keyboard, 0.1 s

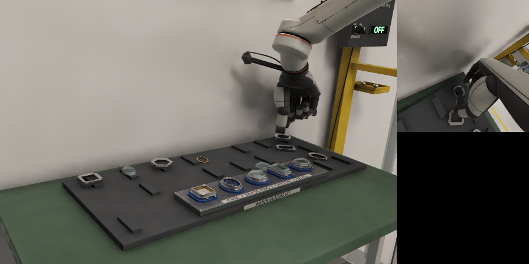R 256 329 1088, 0 100 -1, 40 1 92, 27, tips 23 33 155, 23 100 156, 9 61 105, -14 57 94, -30 56 84. Base. Camera 370, 2 30 95, 100 -5 0

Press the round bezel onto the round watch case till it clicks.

> x1
